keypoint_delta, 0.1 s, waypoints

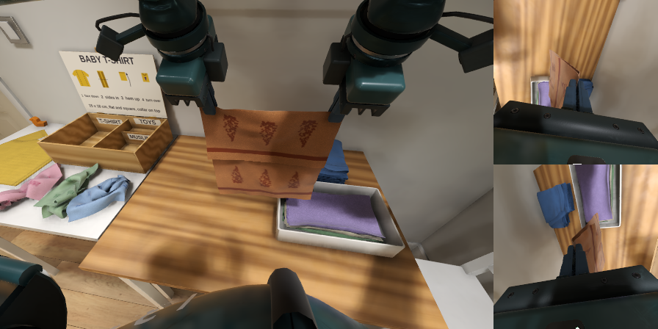R 150 147 293, 8 88 47, -14 48 -87, 2. L -67 150 325, 7 87 48, 14 -49 86, 2. Base. Head 10 42. Camera 1297, 0 67 74, 100 0 0

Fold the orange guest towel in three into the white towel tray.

R580499479501500500502496508 L581494488498510483499504490 B500499500 E500499
